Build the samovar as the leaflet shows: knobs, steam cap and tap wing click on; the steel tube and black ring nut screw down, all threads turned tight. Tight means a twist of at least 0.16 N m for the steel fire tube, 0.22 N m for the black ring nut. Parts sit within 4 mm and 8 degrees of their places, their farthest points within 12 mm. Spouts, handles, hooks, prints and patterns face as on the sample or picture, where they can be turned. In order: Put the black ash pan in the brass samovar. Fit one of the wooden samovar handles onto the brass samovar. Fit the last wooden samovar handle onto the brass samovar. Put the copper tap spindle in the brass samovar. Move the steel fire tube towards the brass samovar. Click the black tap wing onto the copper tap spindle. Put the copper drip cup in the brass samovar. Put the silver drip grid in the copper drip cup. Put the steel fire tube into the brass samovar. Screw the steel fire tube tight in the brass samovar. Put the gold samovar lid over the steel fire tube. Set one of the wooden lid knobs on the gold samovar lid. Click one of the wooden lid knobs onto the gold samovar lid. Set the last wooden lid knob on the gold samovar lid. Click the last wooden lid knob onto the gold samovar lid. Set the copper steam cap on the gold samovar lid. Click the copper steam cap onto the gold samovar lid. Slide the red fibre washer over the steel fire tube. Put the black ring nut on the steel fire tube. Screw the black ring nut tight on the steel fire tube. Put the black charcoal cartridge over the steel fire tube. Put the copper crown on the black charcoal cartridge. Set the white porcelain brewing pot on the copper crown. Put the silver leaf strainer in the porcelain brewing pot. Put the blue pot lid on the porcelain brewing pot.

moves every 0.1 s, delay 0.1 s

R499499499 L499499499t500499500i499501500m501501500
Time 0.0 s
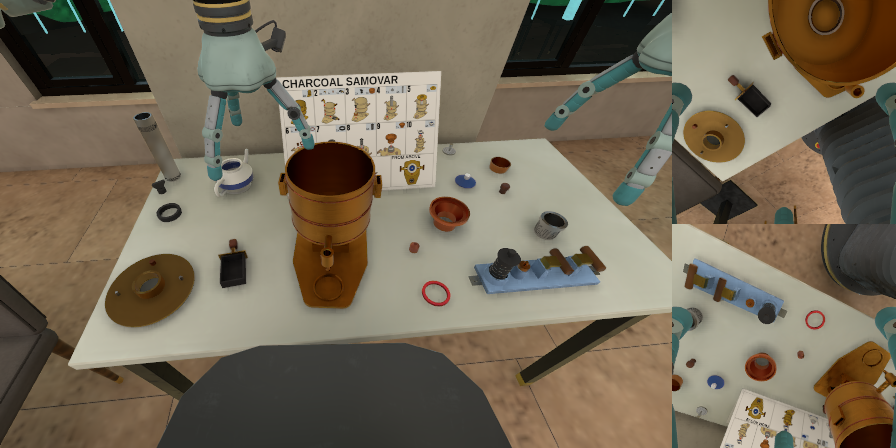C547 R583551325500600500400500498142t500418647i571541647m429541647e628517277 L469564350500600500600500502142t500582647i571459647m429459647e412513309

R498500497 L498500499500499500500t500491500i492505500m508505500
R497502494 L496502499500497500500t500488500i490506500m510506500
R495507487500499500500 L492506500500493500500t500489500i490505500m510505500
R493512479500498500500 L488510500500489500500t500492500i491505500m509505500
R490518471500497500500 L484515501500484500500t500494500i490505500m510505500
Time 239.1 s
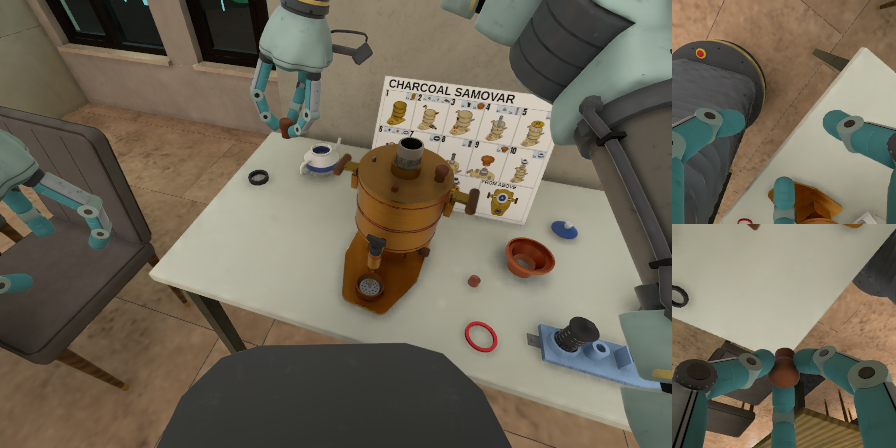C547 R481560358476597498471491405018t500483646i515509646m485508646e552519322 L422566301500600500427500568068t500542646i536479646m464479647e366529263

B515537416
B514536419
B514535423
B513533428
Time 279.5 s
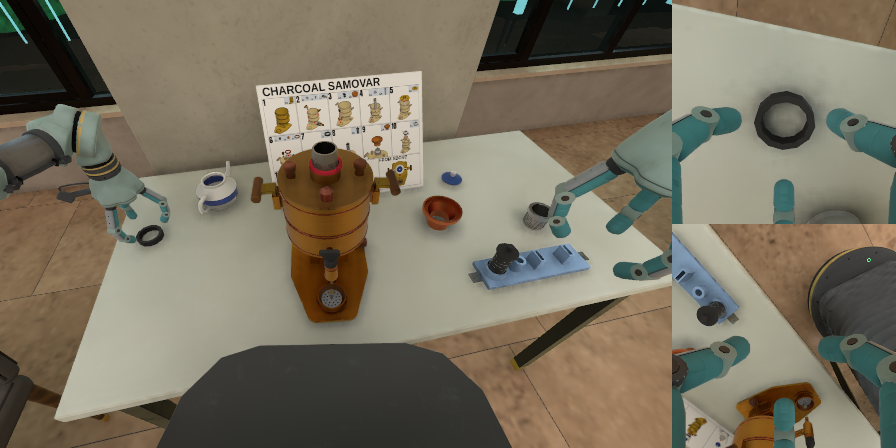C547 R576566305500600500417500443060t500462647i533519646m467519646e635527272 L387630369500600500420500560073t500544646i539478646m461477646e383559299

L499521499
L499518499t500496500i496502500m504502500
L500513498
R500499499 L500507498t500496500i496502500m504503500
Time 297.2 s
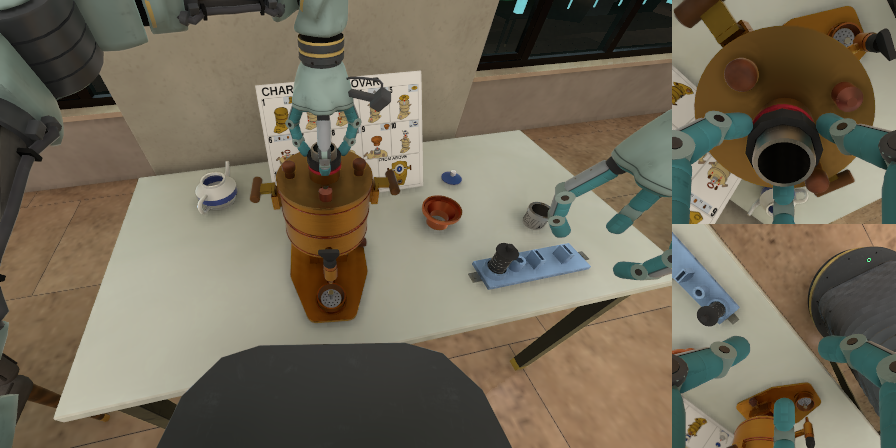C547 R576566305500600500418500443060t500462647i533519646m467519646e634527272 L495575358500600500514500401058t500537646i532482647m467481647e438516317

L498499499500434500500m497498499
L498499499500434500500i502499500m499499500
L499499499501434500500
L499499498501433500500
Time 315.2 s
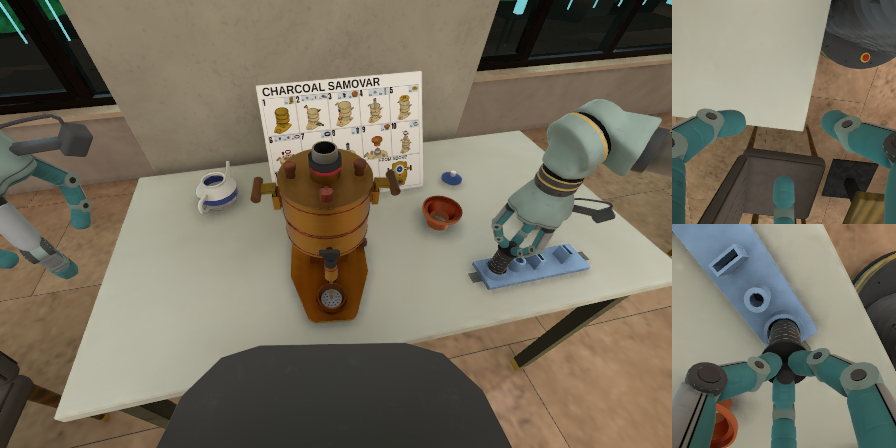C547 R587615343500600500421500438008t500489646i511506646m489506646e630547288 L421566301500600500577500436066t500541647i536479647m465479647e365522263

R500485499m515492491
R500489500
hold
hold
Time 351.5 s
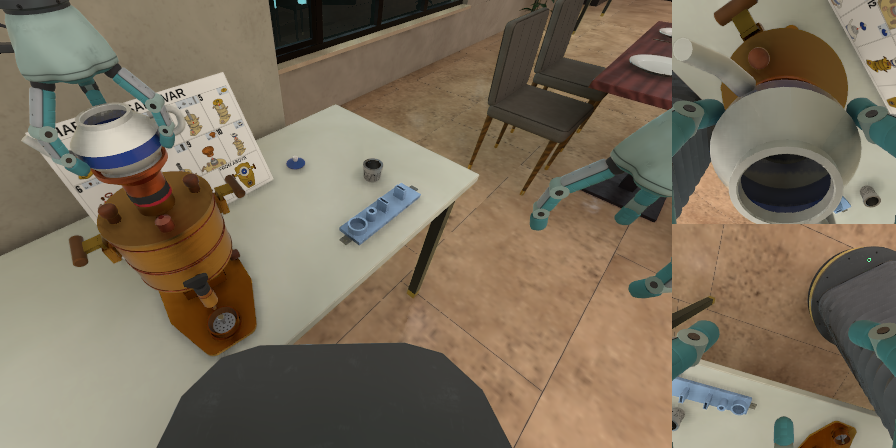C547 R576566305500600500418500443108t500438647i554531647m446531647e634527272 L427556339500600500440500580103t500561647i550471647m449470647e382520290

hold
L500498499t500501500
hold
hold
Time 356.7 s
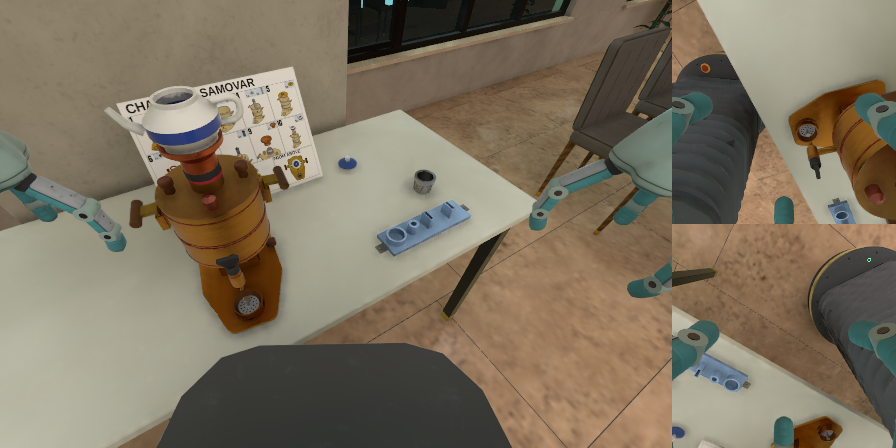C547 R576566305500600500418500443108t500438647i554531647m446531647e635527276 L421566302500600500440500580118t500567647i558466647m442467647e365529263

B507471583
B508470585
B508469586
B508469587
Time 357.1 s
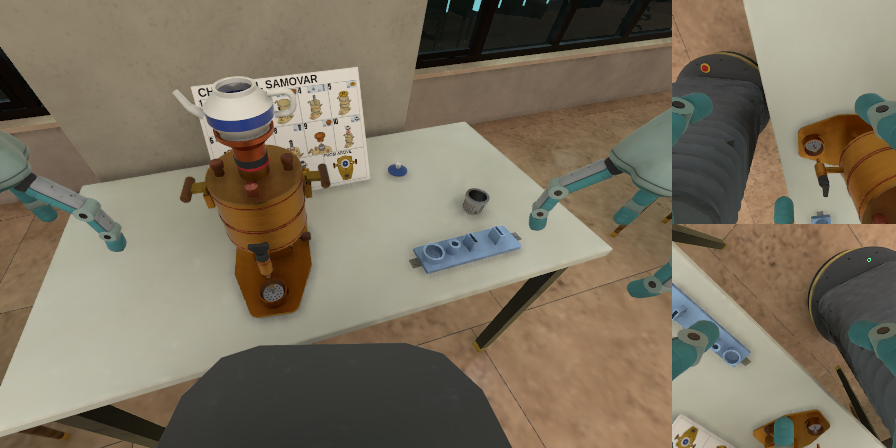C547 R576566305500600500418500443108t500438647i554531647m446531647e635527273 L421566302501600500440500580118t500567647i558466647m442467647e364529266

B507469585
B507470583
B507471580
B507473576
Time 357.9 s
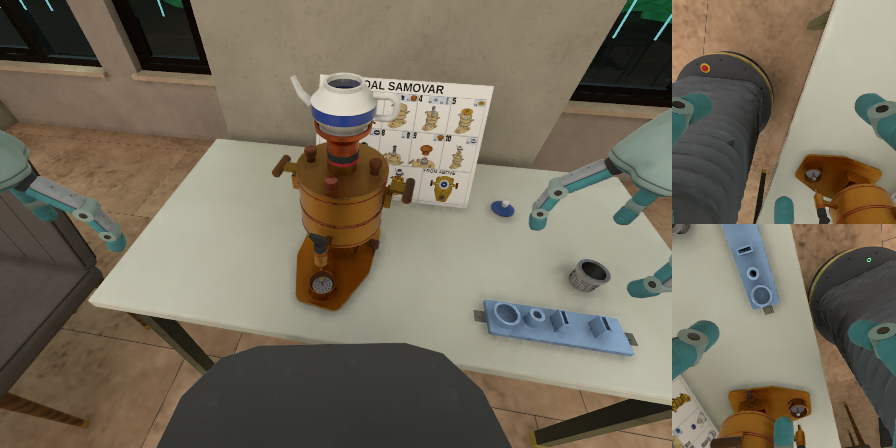C547 R576566305500600500418500443108t500438647i554531647m446531647e634527276 L421566302500600500440500580118t500567647i558466647m442467647e364529263

B503485541
B502488532
B502492523
B501496513
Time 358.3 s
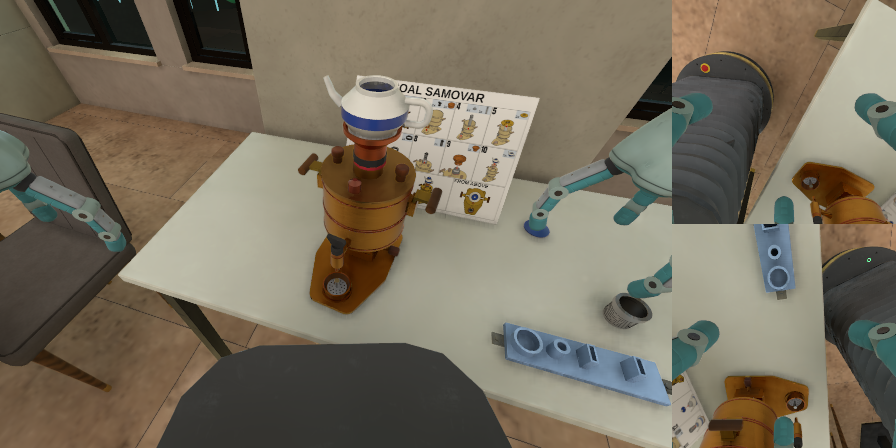C547 R576566305500600500418500443108t500438647i554531647m446531647e634527272 L421566302500600500440500580118t500567647i558466647m442467647e364529266

hold
hold
hold
hold
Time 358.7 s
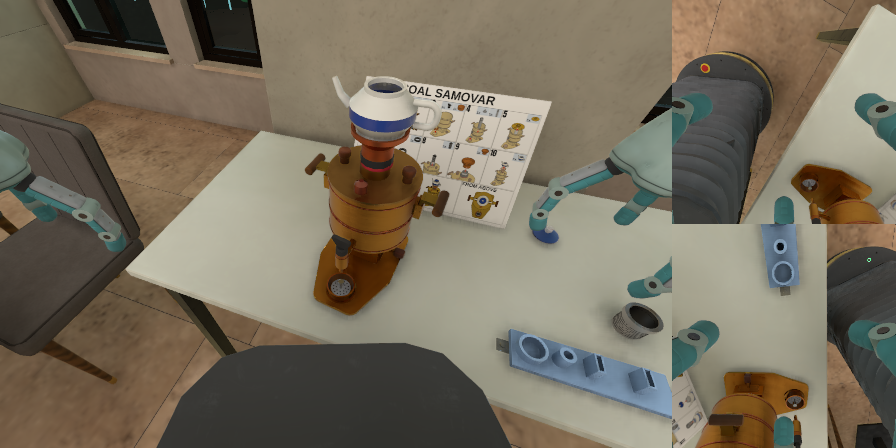C547 R576566305500600500418500443108t500438647i554531647m446531647e635527272 L421566302500600500440500580118t500567647i558466647m442467647e364529266

hold
R505502500t500506500i499499500m501499500
R510506500t500514500i491495500m509495500
R519512501t500513500i490495500
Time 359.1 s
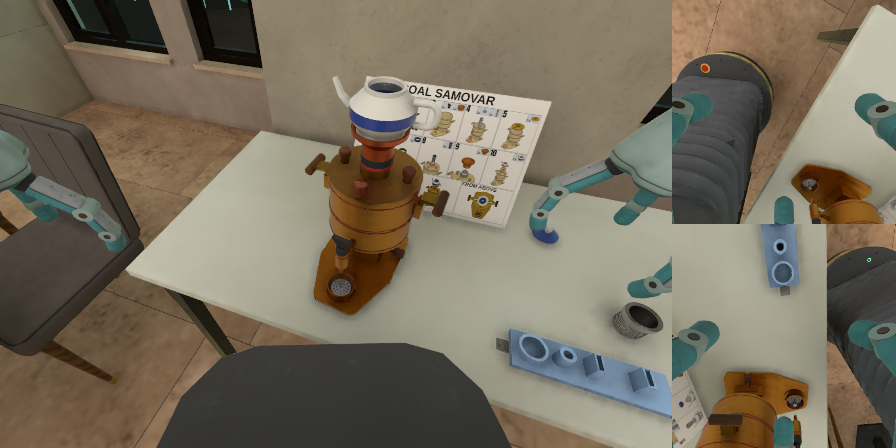C547 R576566305500600500418500443107t500439647i554531647m446531647e635527272 L421566302500600500440500580118t500567647i558466647m442467647e364529266

R528519501t500507500i490495500m510495500
R538525503500499500500t500502500i492495500m509495500
R546531503t500502500i496498500m504498500
R549533504t500504500i496498500m504498500
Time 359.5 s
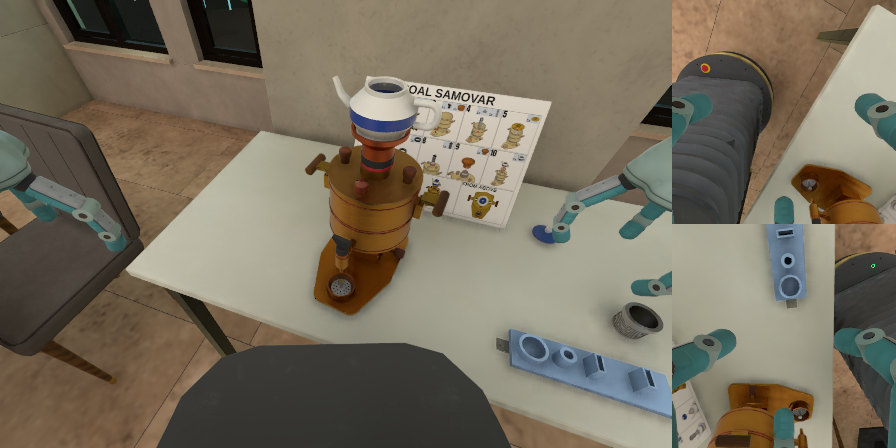C547 R585573306500600500418500443082t500451647i543525647m457525647e639534266 L421566302500600500440500580118t500567647i558466647m442467647e364529266

R550534504i495497499m504497499
R550534504i498499500m502499500
R550534504501499499500
R549534504
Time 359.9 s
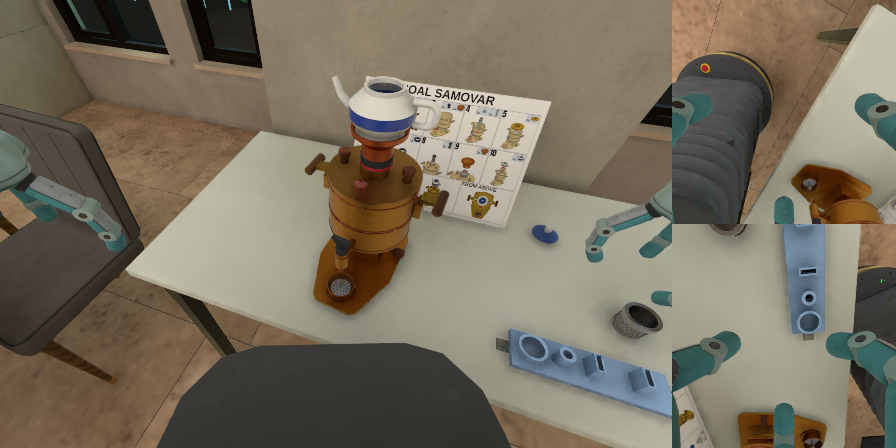C547 R603586308499600500418499442073t500455647i538522646m462522647e644544254 L421566302500600500440500580118t500567647i558466647m442467647e364529266

R549534504500499499500
R549534504
R548535505500499500500
R545536504
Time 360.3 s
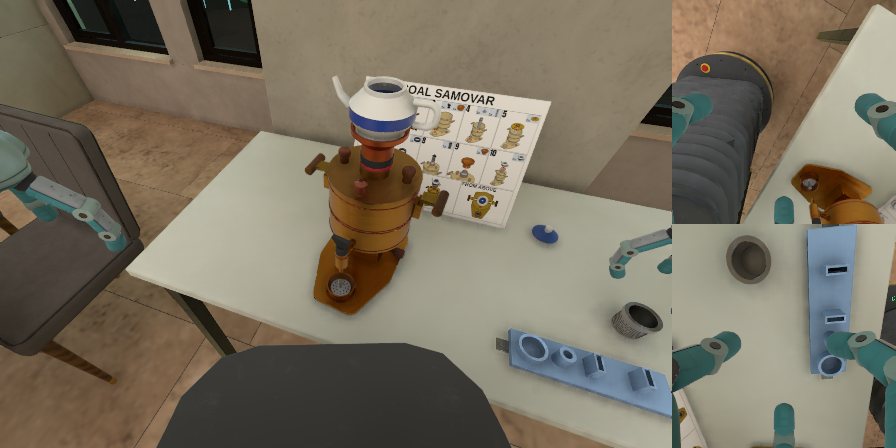C547 R619597310500600500419500442074t500455647i539523647m461523647e645551245 L421566302500600500440500580118t500567647i558466647m442467647e364529266

R542536504
R534533502
R526528502501500499500
R515519501
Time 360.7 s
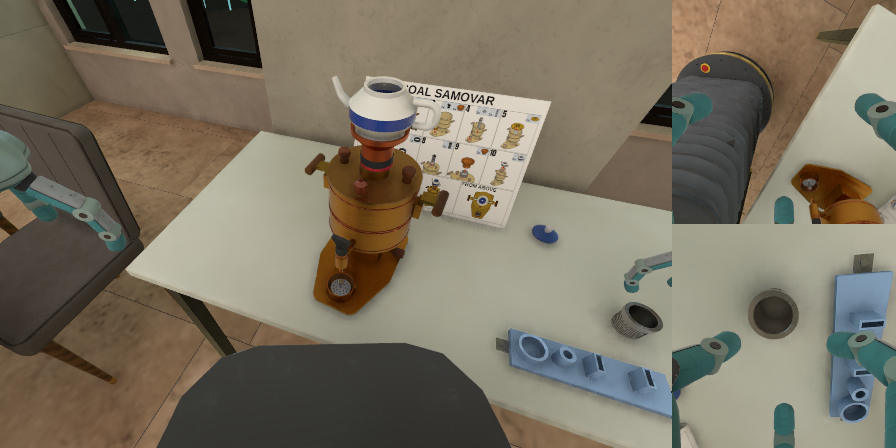C547 R637612312499600499419499441074t500455647i539523647m461523647e646554242 L421566302500600500440500580118t500567647i558466647m442467647e364529266

R507511500
R501504500
R500501499
hold
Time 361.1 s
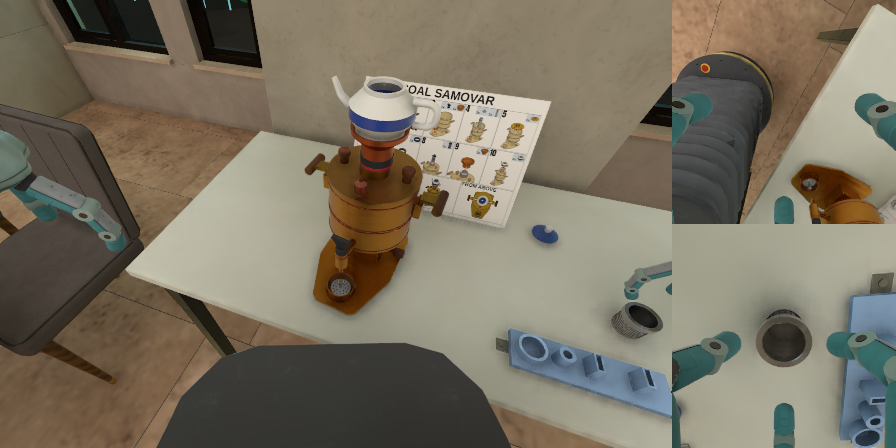C547 R641618313500600500419500441074t500455647i539523647m461523647e646554242 L421566302500600500440500580118t500567647i558466647m442467647e364529266

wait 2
R499498499
R498498499
hold
R498498499
hold
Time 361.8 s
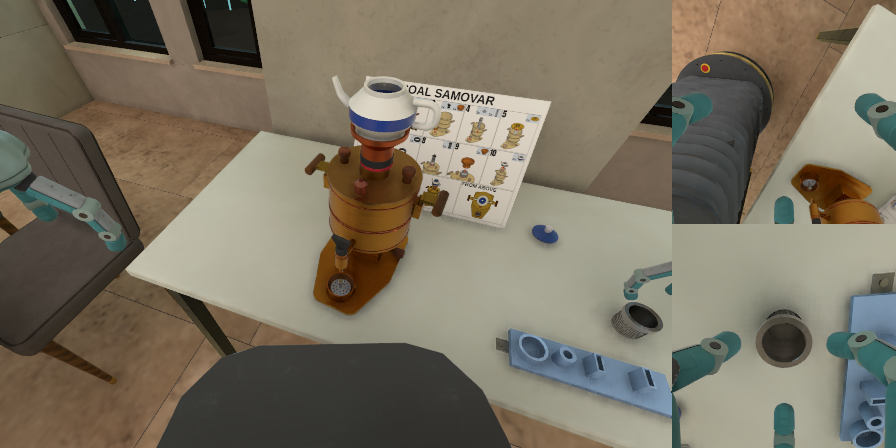C547 R641618313500600500419500441074t500455647i539523647m461523647e646554242 L421566302500600500440500580118t500567647i558466647m442467647e364529266

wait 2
R499503499
R500508499
R500516499500499500500
R500522499
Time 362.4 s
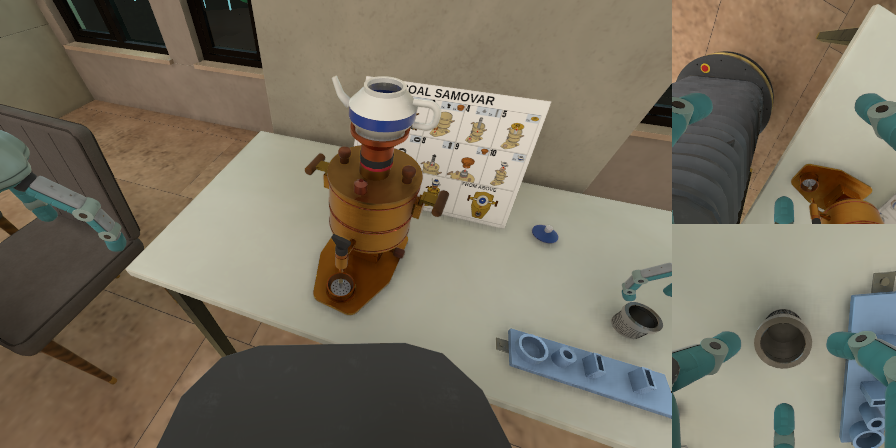C547 R641620312500600500419500441074t500455647i539523647m461523647e646554242 L421566302500600500440500580118t500567647i558466647m442467647e364529266

R500524499
R500522499t500504500i496498500m504498500
R500515500t500505500i496497500m504497500
R499509499t500505500i495497500m504497500
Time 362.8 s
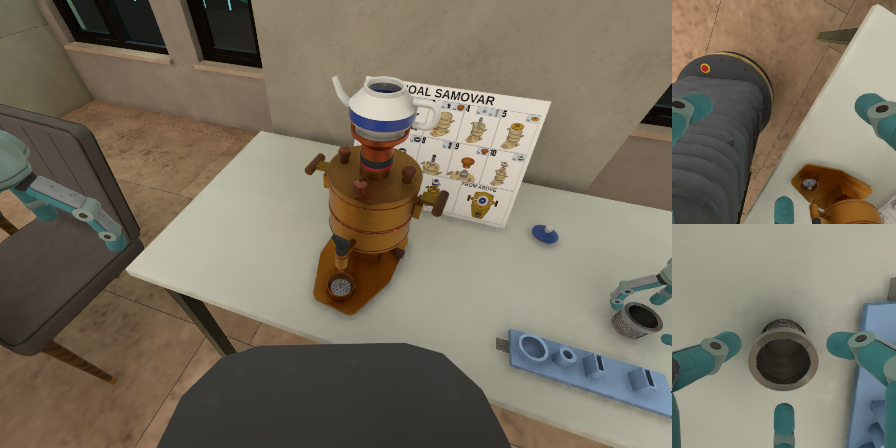C547 R641628312500600500420500440072t500456647i538522647m462522647e646555244 L421566302500600500440500580118t500567647i558466647m442467647e364529266

R499504499t500506500i495497500m505497500
Rt500506500i495497500m505497500
Rt500506500i495497500m505497500
Rt500506500i495497500m505497500
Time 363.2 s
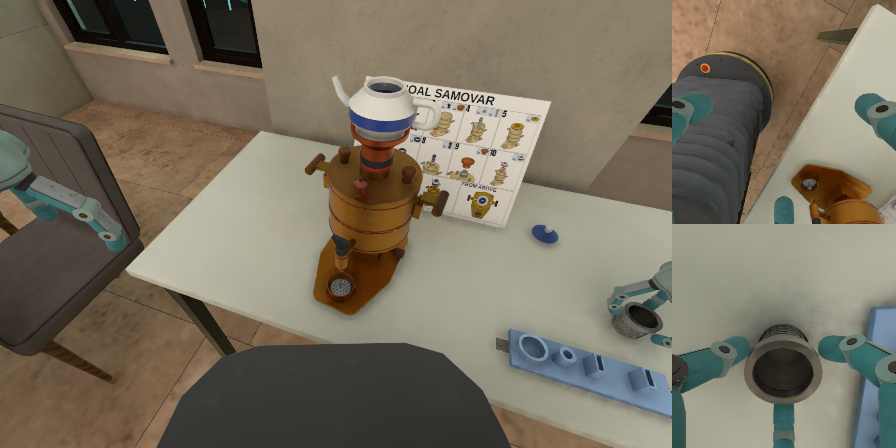C547 R641631312500600500420500440058t500463647i532519647m467519647e646555244 L421566302500600500440500580118t500567647i558466647m442467647e364529266

Rt500501499i499499499m501499499
Rt500506498i493496497m508496497
Rt500511496i486492495m514492495
Rt500515495i482489493m518490493
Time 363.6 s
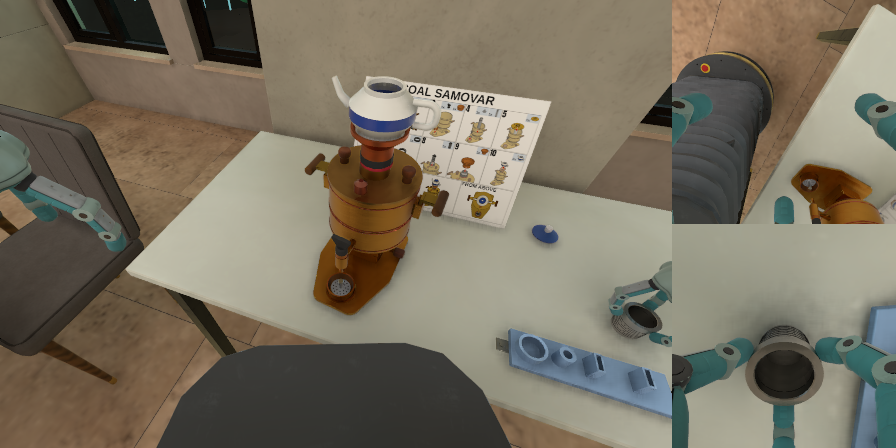C547 R641631313500600500420500440054t500465647i530518647m469518647e646555244 L421566302500600500440500580118t500567647i558466647m442467647e364529266

Rt500514496i483490494
Rm517490494
hold
hold
R499496499
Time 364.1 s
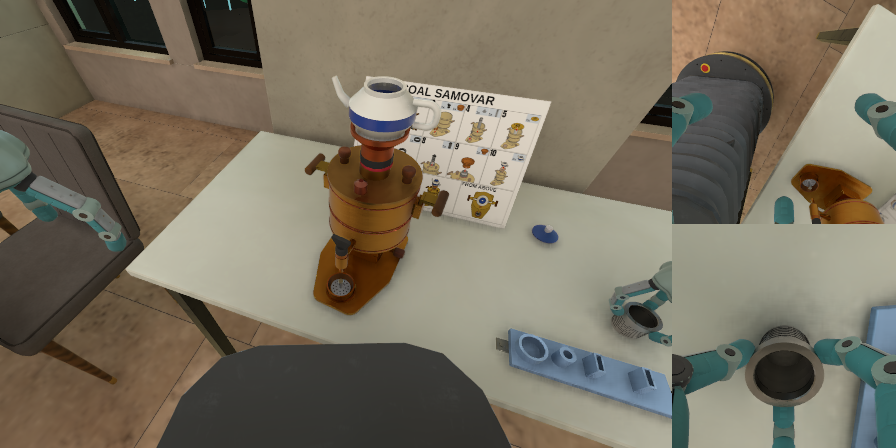C547 R641631313500600500420500440051t500467646i529517646m470517646e646555244 L421566302500600500440500580118t500567647i558466647m442467647e364529266

R498492499
R493484501
R486476502
R476466504
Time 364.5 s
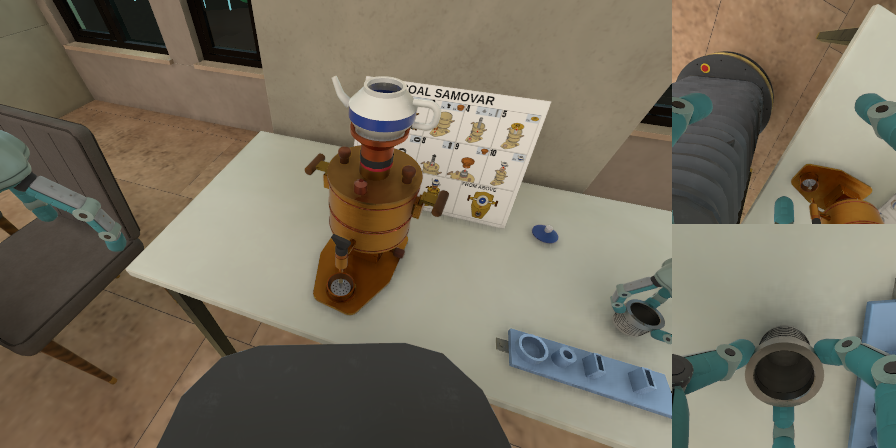C547 R640628313500600500420500440051t500467646i529517646m470517646e646555244 L421566302500600500440500580118t500567647i558466647m442467647e364529266

R467458506500500499500
R462453509
R459452511
R458451512
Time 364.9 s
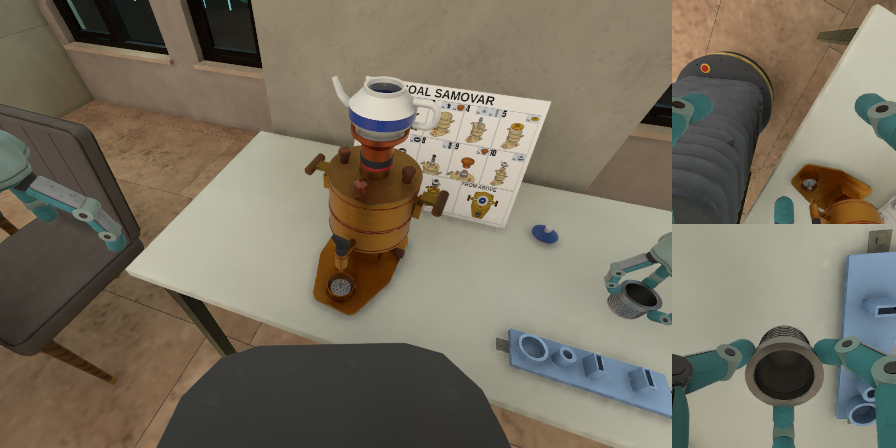C547 R630616315501600500420501440051t500467646i529517646m470517646e645553246 L421566302500600500440500580118t500567647i558466647m442467647e364528266

R459451512501500500500
R459450513
R459450513e490476534
R459450514e488471535
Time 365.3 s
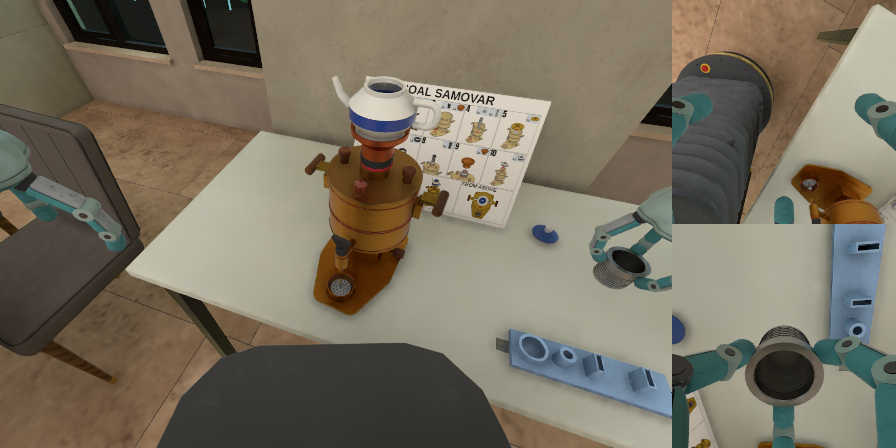C547 R615598320501600501420502440051t500467646i529517646m470517646e644548255 L421566302500600500440500580118t500567647i558466647m442467647e364528266

R460451514
R459452515
R459452515i484489494m517491494
R458452516
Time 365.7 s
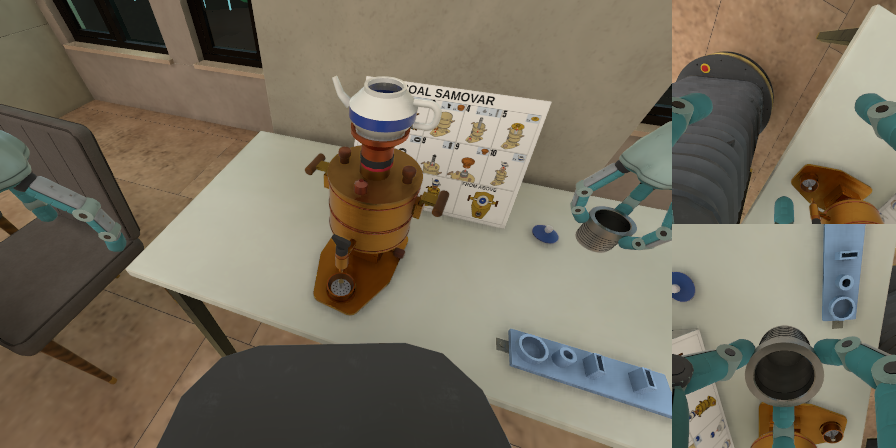C547 R599578326501600501420502440051t500467646i529517646m470517646e639537268 L421566302500600500440500580118t500567647i558466647m442467647e364528266

R458453516
R457454517
R457455517500501500500
R456456518
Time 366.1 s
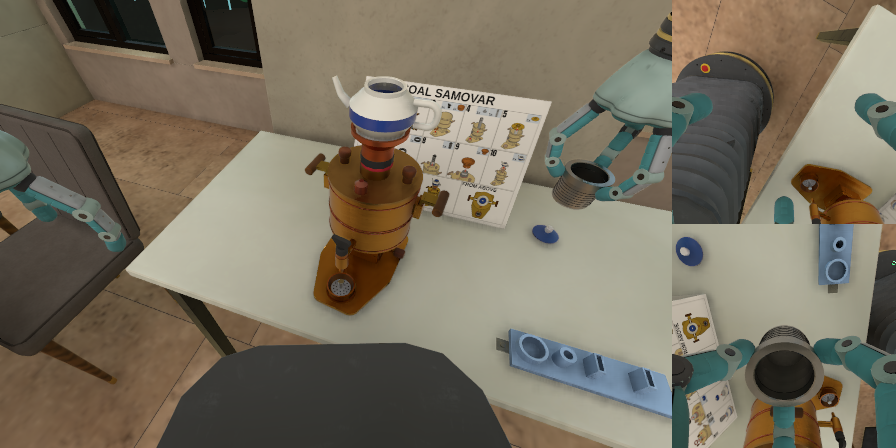C547 R583562332501600501420501440051t500467646i529517646m470517646e630525280 L421566302500600500440500580118t500567647i558466647m442467647e364528266

R455457518500502500500
R454459519500502500500
R453460519500503500500
R453462520501503500500
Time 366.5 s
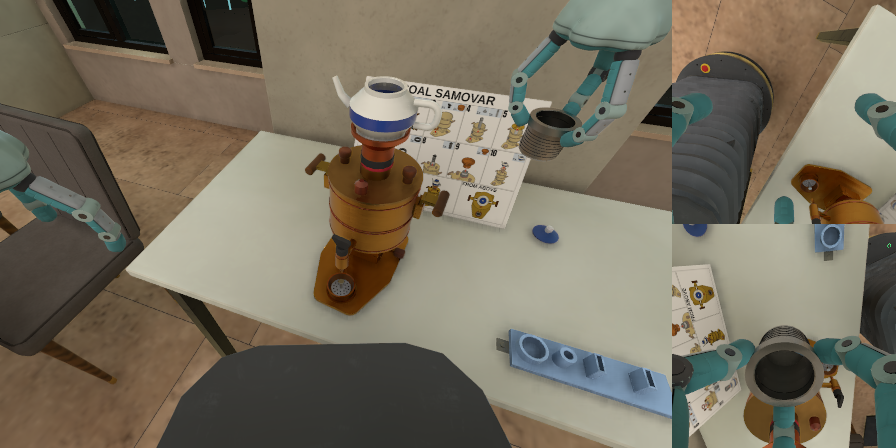C547 R567546339501600501418501442051t500467646i529517646m470517646e616513291 L421566301500600500440500580118t500567647i558466647m442467647e364528266

R452464520501503501500
R450467521
R449469522500501501500
R447473523
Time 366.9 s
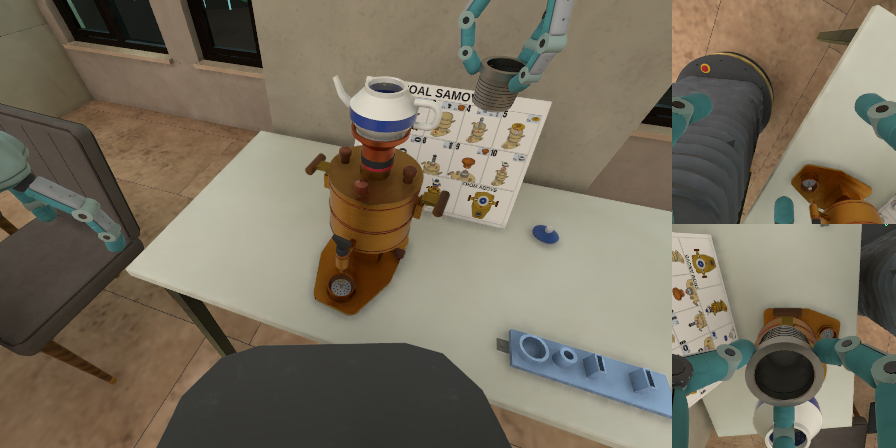C547 R549534347501600501417501445051t500467646i529517646m470517646e597502299 L421566301500600500440500580118t500567647i558466647m442467647e364528266

R447478523
R447487522
R451495521500500501500
R459504517
